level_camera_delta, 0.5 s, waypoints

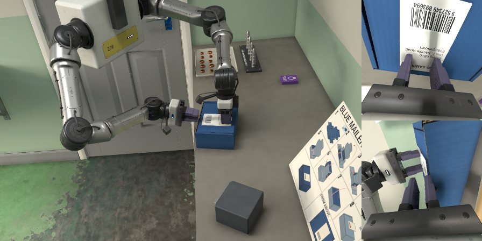R -35 862 1195, 97 17 -19, -17 99 3, 14. L 87 868 1173, 1 100 0, 19 0 98, 36. Base. Camera 1776, -6 59 80, 99 11 0

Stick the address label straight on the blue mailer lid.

R422469433500500500500 L463498507501500501501 B500500500
